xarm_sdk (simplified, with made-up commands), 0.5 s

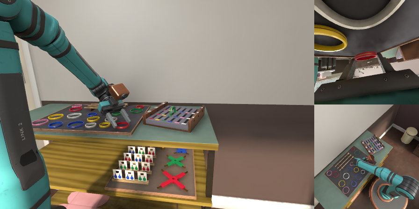R 397 -229 35, -62 -46 -63, 60 -80 0, 61. Camera -341 -292 314, 95 -13 -27, -14 -99 -3
arm.set_servo_cartesian([396.6, -229.1, 35.0, -179.7, 50.8, 36.8])
arm.set_gripper_position(472)

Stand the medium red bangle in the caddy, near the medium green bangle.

arm.set_servo_cartesian([424.0, -279.6, 85.9, -179.5, 30.5, 42.0])
arm.set_gripper_position(455)
